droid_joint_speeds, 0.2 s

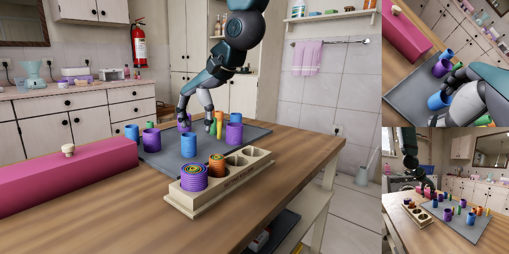R joints -5 52 122 -32 -1, 531 60 111, 0 -1 -100, 99 10 0, 51, tips 15 14 125, 24 80 125, 7 80 125. Torso joints 808. Camera 138 417 274, 72 -62 -30, -66 -75 -2

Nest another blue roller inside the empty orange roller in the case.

[0.13, 0.17, -0.53, 0.38, 0.06, 0.47, 0.000, 0.000, 0.000, 0.000, 0.000, 0.000, 0.000, 0.000, 0.000, 0.000]
